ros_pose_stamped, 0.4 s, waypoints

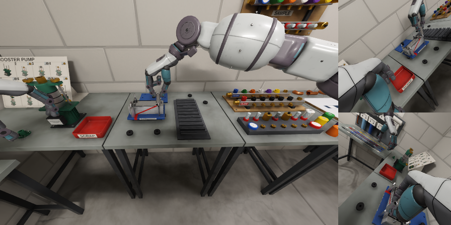R 726 36 988, 0 3 -100, 4 100 3, 2, tips 21 43 153, 24 75 155, 9 55 79. L 532 402 999, 1 0 -100, -96 29 -1, 83, tips 21 -6 153, 30 -110 154, 5 -110 155. Base. Head -1 37. Camera 268 -3 1228, 79 -2 -61, -2 -100 0
right_pose: {position: {x: 0.7263, y: 0.0356, z: 0.9880}, orientation: {x: 0.020, y: 1.000, z: 0.015, w: 0.002}}
right_gripper: {position: 0.0021}
right_thumb: {thumb_x: 0.0210, thumb_y: 0.0426, thumb_z: 0.1530}
right_index: {index_x: 0.0237, index_y: 0.0753, index_z: 0.1548}
right_middle: {middle_x: 0.0089, middle_y: 0.0550, middle_z: 0.0788}
left_pose: {position: {x: 0.5323, y: 0.4016, z: 0.9990}, orientation: {x: -0.596, y: 0.803, z: -0.002, w: 0.003}}
left_gripper: {position: 0.0835}
left_thumb: {thumb_x: 0.0214, thumb_y: -0.0059, thumb_z: 0.1530}
left_index: {index_x: 0.0296, index_y: -0.1099, index_z: 0.1544}
left_middle: {middle_x: 0.0052, middle_y: -0.1097, middle_z: 0.1547}
base: {forward: 0.0000, left: 0.0000, turn_left: 0.000}
head: {pan: -0.025, tilt: 0.654}

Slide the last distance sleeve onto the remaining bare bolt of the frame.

right_pose: {position: {x: 0.7265, y: 0.0359, z: 0.9557}, orientation: {x: 0.020, y: 1.000, z: 0.001, w: -0.002}}
right_gripper: {position: 0.0009}
right_thumb: {thumb_x: 0.0234, thumb_y: 0.0516, thumb_z: 0.1508}
right_index: {index_x: 0.0249, index_y: 0.0667, index_z: 0.1521}
left_pose: {position: {x: 0.5321, y: 0.4023, z: 0.9988}, orientation: {x: -0.599, y: 0.801, z: -0.004, w: 0.003}}
left_gripper: {position: 0.0839}
left_thumb: {thumb_x: 0.0216, thumb_y: -0.0056, thumb_z: 0.1530}
left_index: {index_x: 0.0296, index_y: -0.1101, index_z: 0.1544}
left_middle: {middle_x: 0.0053, middle_y: -0.1099, middle_z: 0.1547}
base: {forward: 0.0000, left: 0.0001, turn_left: 0.000}
head: {pan: -0.026, tilt: 0.654}
